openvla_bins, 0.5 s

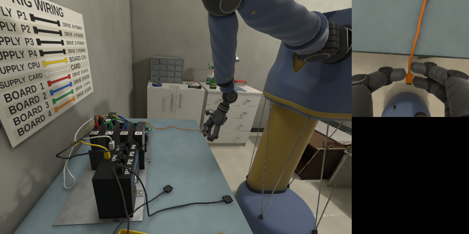R 181 118 905, -38 86 35, -10 -41 91, 9, tips 0 -19 159, 15 8 161, -15 15 160. Base. Camera 1231, 7 -91 -41

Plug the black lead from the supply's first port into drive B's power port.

128 128 128 128 128 128 0 128 131 127 128 127 127 128 125 128 128 128 128
